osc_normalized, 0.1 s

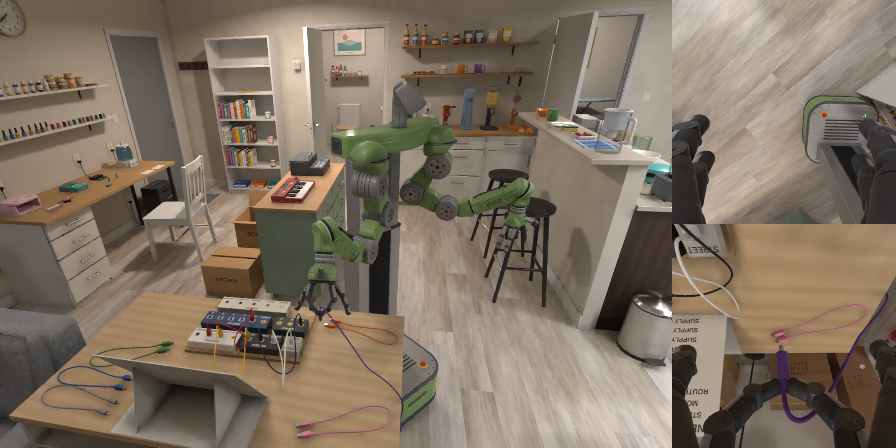R 267 -568 1036, 33 -36 -87, 73 68 0, 126, tips 18 -83 142, 18 82 143, -18 8 144, -18 -9 143. L 363 385 980, 0 0 -100, 0 -100 0, 126, tips 18 74 147, 18 -74 147, -18 -74 147, -18 74 147. Base. Camera 1052 -1076 1775, -73 54 -43, 61 79 -4

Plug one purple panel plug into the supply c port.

[0.000, 0.000, 0.000, 0.000, 0.000, 0.000, -1.00, 0.000, 0.000, 0.000, 0.000, 0.000, 0.000, 0.000, 0.000, 0.000, 0.000, 0.000, 0.000, 0.000, 0.000, 0.000, 0.000, 0.000, 0.000, -1.00, 0.000, 0.000, 0.000, 0.000, 0.000, 0.000, 0.000, 0.000, 0.000, 0.000, 0.000, 0.000, 0.000, 0.000, 0.000]
